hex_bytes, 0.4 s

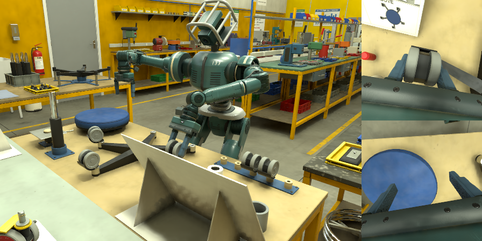R -316 347 1596, 0 100 0, 83 0 -55, 110. L -17 427 981, -36 85 -39, -73 0 68, 53. Base. Camera 556, 0 30 95, 100 -1 0

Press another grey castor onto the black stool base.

80080080080080080000088F8848698008008009B6800800800
